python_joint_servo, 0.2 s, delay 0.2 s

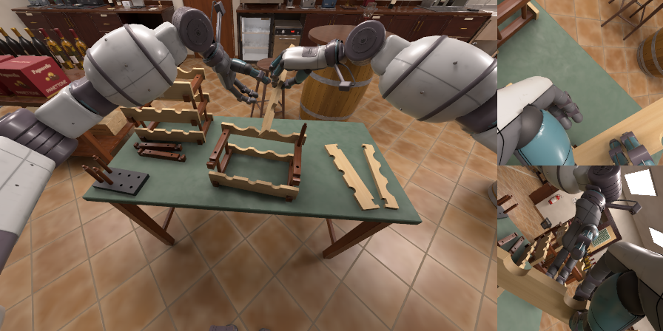R joints 103 47 -68 98 106 -40 -54, 822 -53 325, 49 35 -80, 2 91 41, 8, tips 21 43 153, 29 71 155, 5 72 154. L joints 99 41 -59 101 83 -75 125, 787 21 318, 0 -91 -42, -50 -36 79, 84, tips 21 -5 153, 30 -110 155, 6 -110 155. Torso joints 442. Base. Head 5 50. Camera 211 7 592, 64 5 -77, 8 -100 0
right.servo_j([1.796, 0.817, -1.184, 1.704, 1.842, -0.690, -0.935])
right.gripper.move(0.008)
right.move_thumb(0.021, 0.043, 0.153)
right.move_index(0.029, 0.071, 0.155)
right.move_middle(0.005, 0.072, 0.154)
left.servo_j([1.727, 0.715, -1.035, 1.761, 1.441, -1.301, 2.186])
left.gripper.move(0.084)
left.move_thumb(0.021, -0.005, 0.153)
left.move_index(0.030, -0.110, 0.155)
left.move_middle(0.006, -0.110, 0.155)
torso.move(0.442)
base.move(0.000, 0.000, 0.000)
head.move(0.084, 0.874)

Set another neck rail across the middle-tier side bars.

right.servo_j([1.798, 0.817, -1.185, 1.705, 1.841, -0.690, -0.932])
right.gripper.move(0.000)
right.move_thumb(0.025, 0.072, 0.142)
right.move_index(0.029, 0.052, 0.147)
right.move_middle(0.006, 0.064, 0.151)
left.servo_j([1.727, 0.723, -1.029, 1.761, 1.449, -1.306, 2.177])
head.move(0.082, 0.873)
